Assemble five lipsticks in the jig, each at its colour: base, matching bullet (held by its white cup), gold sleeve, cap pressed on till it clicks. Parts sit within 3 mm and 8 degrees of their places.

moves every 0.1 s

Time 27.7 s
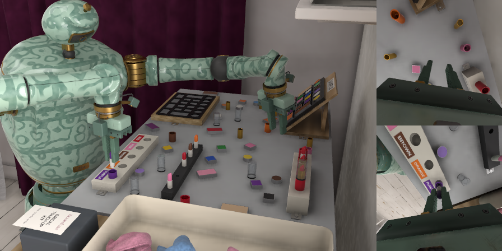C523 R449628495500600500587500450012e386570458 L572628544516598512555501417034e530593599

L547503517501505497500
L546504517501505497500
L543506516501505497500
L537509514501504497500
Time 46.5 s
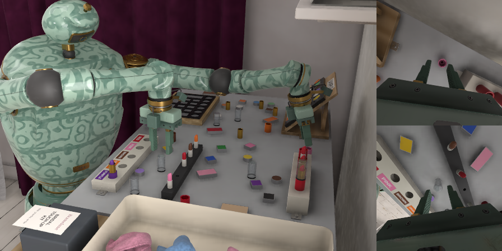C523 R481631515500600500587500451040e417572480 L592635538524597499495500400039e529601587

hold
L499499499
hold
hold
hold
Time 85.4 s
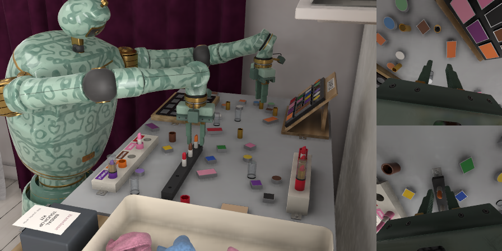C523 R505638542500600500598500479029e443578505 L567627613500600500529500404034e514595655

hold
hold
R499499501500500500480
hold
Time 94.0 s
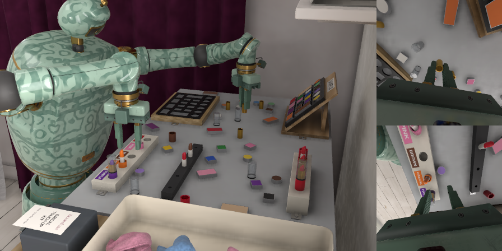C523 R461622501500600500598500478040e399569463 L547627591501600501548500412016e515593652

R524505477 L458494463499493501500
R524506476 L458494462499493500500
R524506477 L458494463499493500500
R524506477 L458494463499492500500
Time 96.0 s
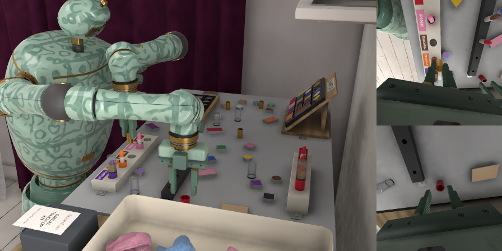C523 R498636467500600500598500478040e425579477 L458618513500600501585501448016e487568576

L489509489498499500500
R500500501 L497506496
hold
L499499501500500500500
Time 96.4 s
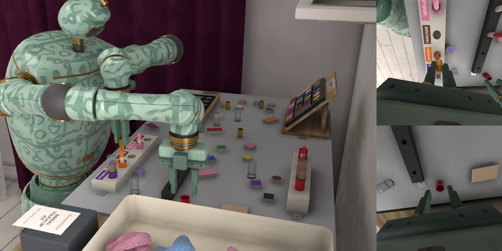C523 R498636468500600500598500478040e425580477 L453621509500600500586500450016e484570573

hold
hold
hold
hold
R500501500 L498499502
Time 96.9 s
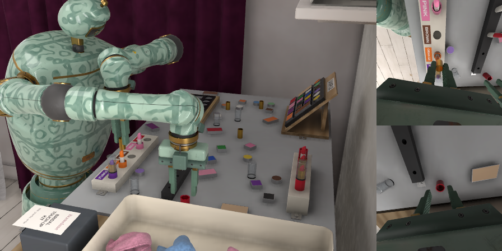C523 R498636467500600500598500478040e425580477 L453621509500600500586500450016e484570573

R501504500 L497500503
R501506501 L497501503
R501507501 L498503502
R500507501 L499506501
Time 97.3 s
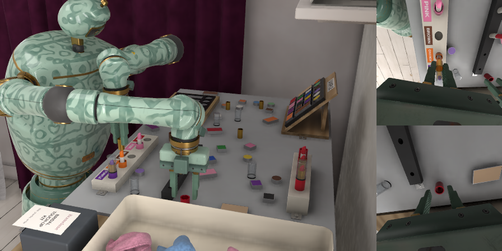C523 R498639468500600500598500478040e426581477 L452622510500600500586500450016e485570574

R500507500 L499509501
R500506500 L499511501
R500505501 L500511501
R499503501 L500510500
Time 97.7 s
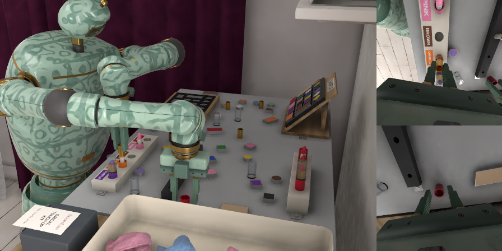C523 R498642468500600500598500478040e426583477 L452627510500600500586500450016e486573573

L499508500
hold
R500500500500500500477
L500504500
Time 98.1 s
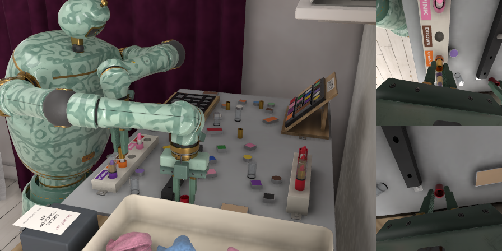C523 R498642468500600500598500478023e426583477 L452629510500600500586500450016e486574573

hold
hold
hold
hold
R500498500 L499505501
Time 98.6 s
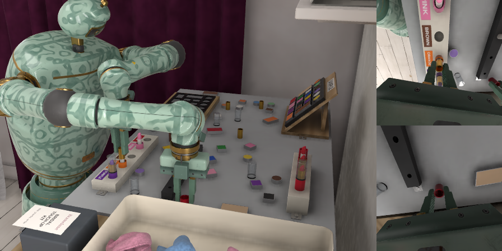C523 R498642467500600500598500478023e426583477 L452629510500600500586500450016e486574573

R500496500 L499512501
R499493501 L500513501
R499489501 L500511501e503511499
R499485500 L499510501
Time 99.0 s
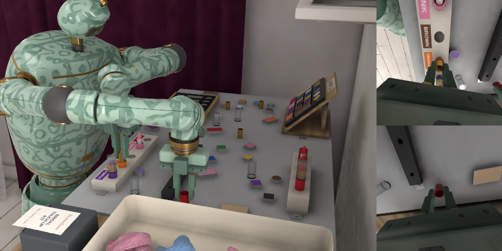C523 R498638468500600500598500478023e426582477 L452632510500600499587500450016e487577573

R500485500
R500489500 L499505501
R500492500 L499502501501500500511
L499501501
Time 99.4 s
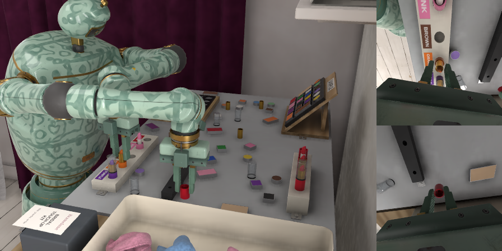C523 R498634467500600500598500478023e426579478 L452633510500600500587500450027e487578572

hold
L500498501
hold
hold
hold
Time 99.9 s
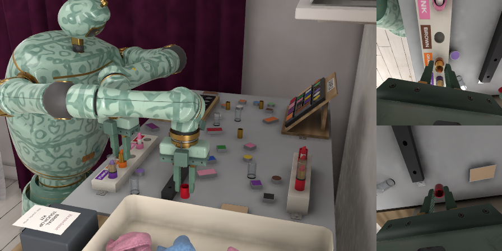C523 R498634468500600500598500478023e426579478 L452633510500600500587500450027e487577572

L499491500
L499483501
L500476502
L502472506500500500506
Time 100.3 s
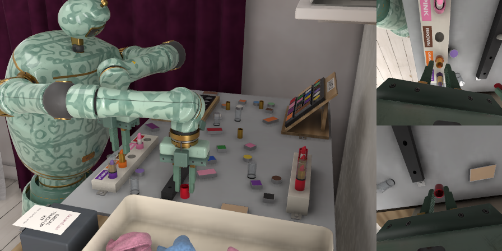C523 R498634467500600500598500478023e426579478 L452626510500600500586500450027e486573573

L510476521
R499498501 L519484536
R498493506 L525493545
R496488512 L526500548
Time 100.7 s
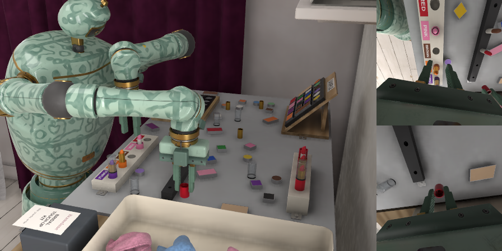C523 R498633468500600500598500478023e426578478 L459619524500600499587499450033e496567585

R491487526 L527504548
R486488540 L528505547501500501500
R482491548 L530506545
R481494550 L534506543e522513547
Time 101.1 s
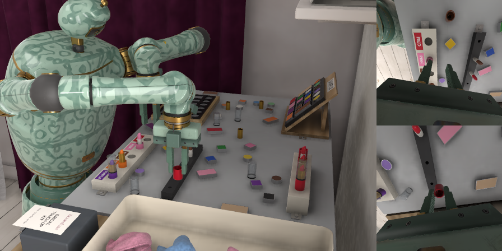C523 R492628484500600499598500478023e420573474 L472621544500600499586500450033e508569606

R482495550 L538506540
R482495551 L541507537
R482495552 L543507533
R482496552 L547506529
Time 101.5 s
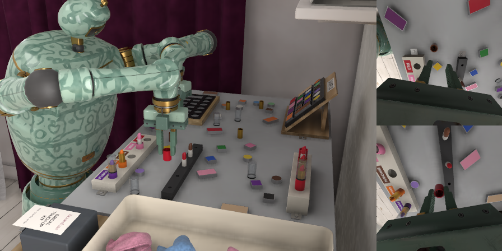C523 R485626506500600499598500478023e419570474 L490624559500600499587500450033e515576627

R482496551 L549506523
R481495551 L551506519
R482495551 L552506516
R482496551501500500500 L553506513501500499500
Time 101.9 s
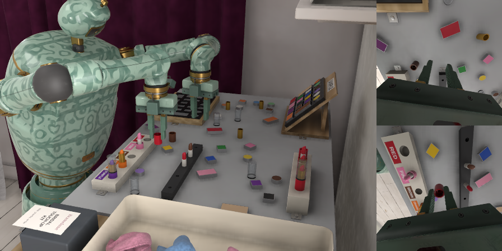C523 R477625528500600499598500478023e423568479 L512627568499600499586500450033e516582639

R482497551 L554507510
R482500549 L553507508
R484510545 L551509507501500499500
R487519537 L546511506
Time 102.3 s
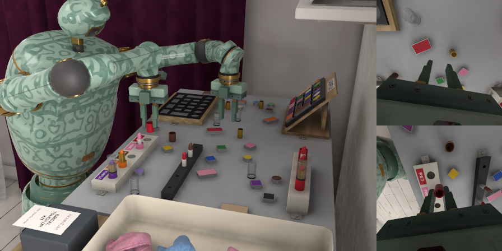C523 R469626549500600500598500478023e430569487 L535630571499600500587501450033e517587640

R492520521 L531513504
R496516508 L515512502
R499508502 L504507500
L500502500
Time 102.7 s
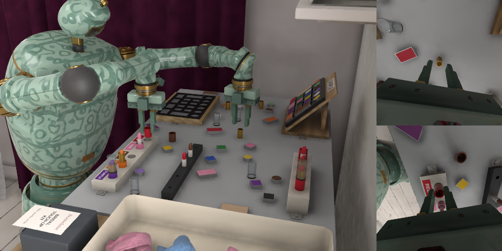C523 R467633555500600500598500478023e434573490 L544634572499600500587501450033e517590638

hold
hold
hold
R499500500
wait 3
R499500500 L499502499
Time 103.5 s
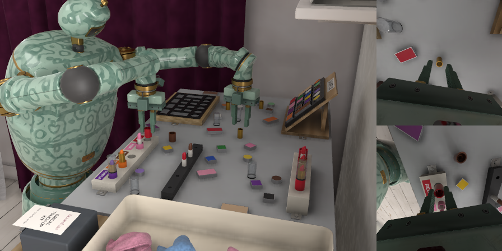C523 R467633555500600500598500478023e434573490 L543635572500600500587500450033e517590638

R498501500 L499505498
R497502500 L499509498
R497502500 L499511499
R499502500 L499511500
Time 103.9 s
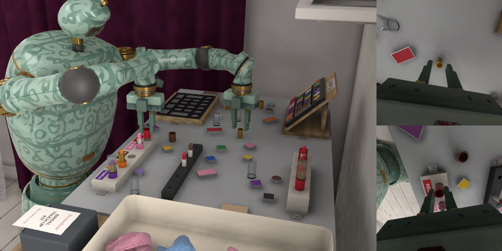C523 R466634554500600500598500478023e434573489 L543639572500600500587500450033e517593638

R499502500 L500509500
R499502500 L500506500
R499503500 L499503500500500500477
R500504500
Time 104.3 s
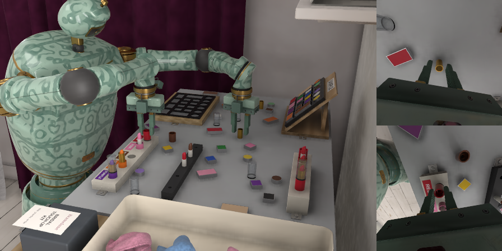C523 R466635554500600500598500478023e434574489 L543642572500600500587500450025e517594638

R500504500
hold
hold
hold
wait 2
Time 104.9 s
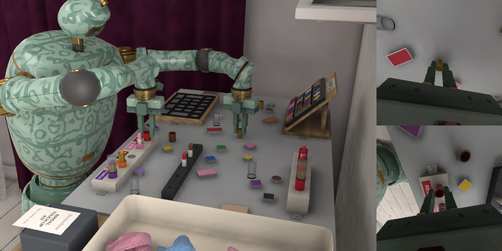C523 R466636554500600500598500478023e434575489 L543642572500600500587500450016e517594638

R499505501e502507500 L500498501
R499509501 L500497501e500503500
R499507500 L499493500
R499502500500500500511 L499489500
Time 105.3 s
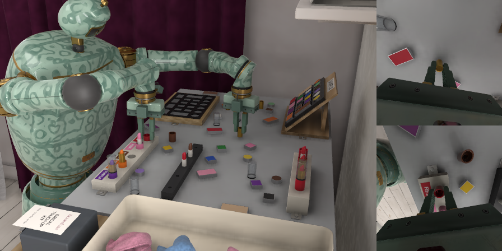C523 R466639554500600500598500478025e435577489 L543640572500600500587500450016e517595638

L499484500
R500499500 L499485500
L500488500
L500492501
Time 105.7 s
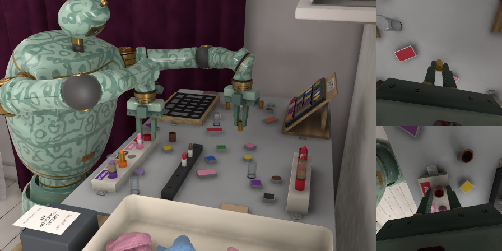C523 R466639554500600500598500478034e435577489 L543635572500600500587500450016e517591637

hold
L499498500
hold
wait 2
R499492501 L493494501
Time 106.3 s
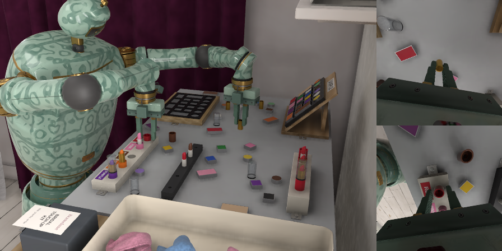C523 R466639554500600500598500478034e435577489 L543634572500600500587500450016e517591637

R500485499500499500495 L485489503
R507480489500497499500 L470487506
R515480478500495500500 L457488508
R522483469500493500500 L449489509500500501500
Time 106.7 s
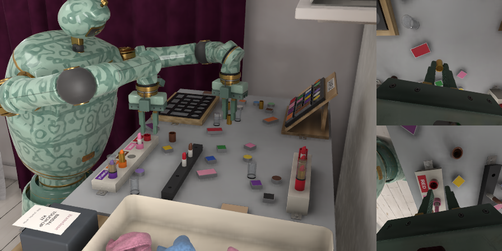C523 R469632551500600500598500481029e432572487 L534630573501600500587499450016e517587643

R526487463499491500500 L446491509
R528490460499490500500 L446492506
R529490458500490500500 L445492502500500501500
R529491459500490500500 L445491495
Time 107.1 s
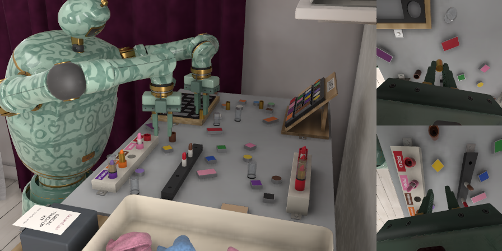C523 R482626532500600501600500497029e428569484 L508625577501600500587499450016e515581647

R528493460499490499500 L447491488
R527496461499491499500 L449491480
R524499465499492500500 L452491473
R516504477499495500500 L456491466
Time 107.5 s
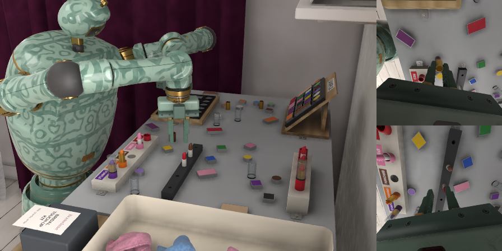C523 R494625515500600500599500511029e428569485 L486622569501600501587500450016e514573634

R507508490500498499500 L460492462499500501500
R502506498500499499500 L463492458
L466493456
R500500501 L468495457e482496449
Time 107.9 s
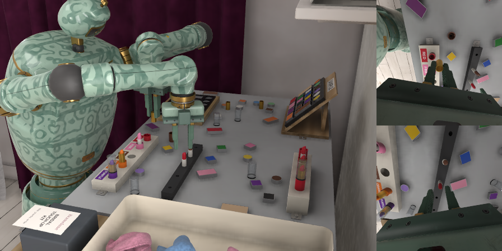C523 R496627513500600501599500513029e429570485 L470618551500600501587501450016e509566611

L471499460e482499456
L480505472e487502470
L490509486e495506485
L497506495e499505494
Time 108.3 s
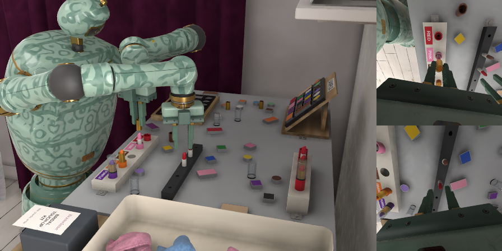C523 R496627513500600500599500513029e429570485 L461620539500600501587501450016e503566597

L499502499e500501499
Le500500500
hold
hold
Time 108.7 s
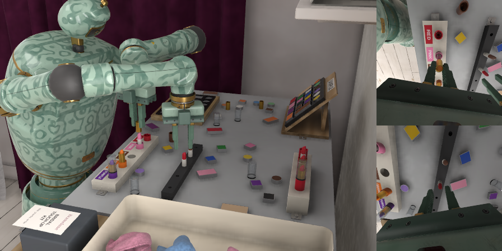C523 R496627513500600500599500513029e429570485 L461621539499600500587501450016e503567597

hold
hold
R500504500 L500501502
R501509500 L500503503
R501515501 L500506502
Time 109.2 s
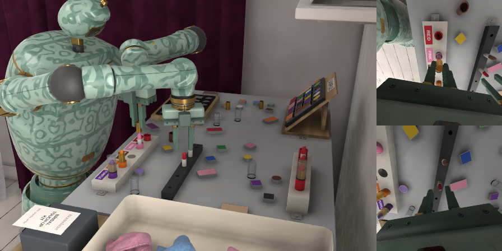C523 R497629513500600500599500513029e429572484 L461622540499600500587501450016e504567597

R500519501 L499509501
R500518500 L499511501
R500515500 L499512500
R500510501 L499510500
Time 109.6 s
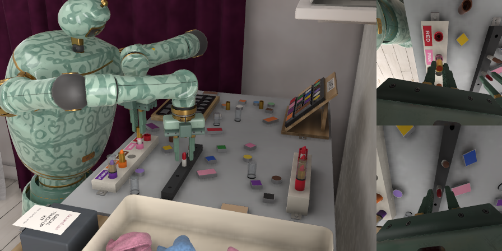C523 R497637513500600500599500513029e430576484 L461626540499600500587501450016e505570597

R499505501 L499507500
L499504501
hold
hold
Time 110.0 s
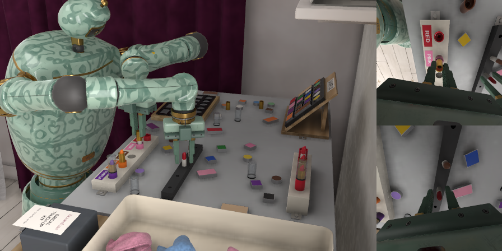C523 R497638513500600500599500513029e430577483 L461629540499600500587501450016e505572596

R500500500500500500480 L500499500
hold
hold
R499499501
hold
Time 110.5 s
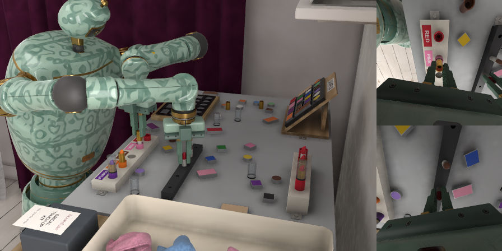C523 R497639513500600500599500513012e430577483 L461629540499600500587501450016e505572596

hold
R499498500 L499506501
R499496500 L499512501
R500493500 L500514501
